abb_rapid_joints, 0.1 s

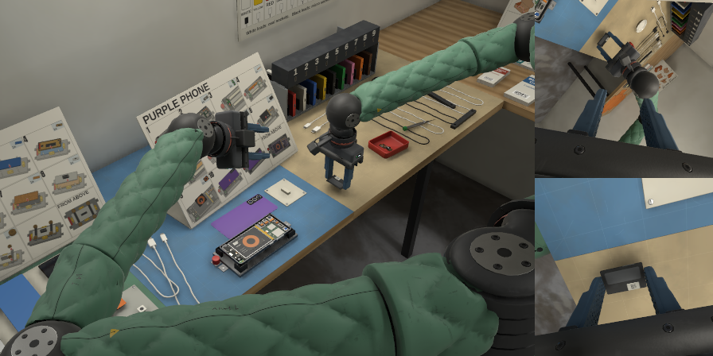R joints 82 42 -101 112 -103 77 -22, 685 -129 36, 0 0 -100, 100 7 0, 50. L joints 83 63 -87 120 126 -40 71, 673 132 281, 7 -86 -50, 53 -40 75, 44. Torso joints 736. Base. Camera -90 753 994, 59 -49 -64, -64 -77 0
T_ROB_R: MoveAbsJ [81.8,42.4,-100.8,112.2,-102.8,77.1,-22.2], vmax, fine, tool0;
T_ROB_R: g_MoveTo 50.1;
T_ROB_L: MoveAbsJ [82.8,63.2,-86.5,120.2,125.8,-39.7,71.2], vmax, fine, tool0;
T_ROB_L: g_MoveTo 43.8;
Set_torso [735.6];
Set_base [0.0,0.0,0.0];

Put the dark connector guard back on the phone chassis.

T_ROB_R: MoveAbsJ [83.2,42.2,-100.8,112.8,-101.5,77.7,-21.7], vmax, fine, tool0;
T_ROB_R: g_MoveTo 47.5;
T_ROB_L: MoveAbsJ [82.8,63.2,-86.5,120.3,125.8,-39.8,71.2], vmax, fine, tool0;
Set_torso [734.6];
Set_base [0.0,0.1,0.0];
